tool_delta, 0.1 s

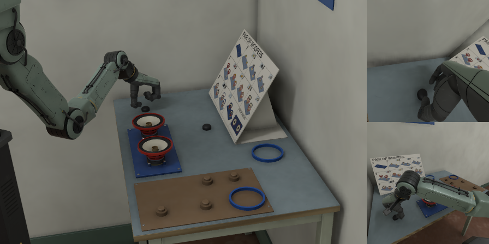R -189 977 1957, 2 100 1, 75 -3 66, 25, tips 22 26 129, 22 87 130, 8 53 90, -13 49 80. Base. Camera 999, -2 48 88, 100 5 0

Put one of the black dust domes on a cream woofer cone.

R500500518500500498499t500500500i500500500m500501500r500500500 B500500500
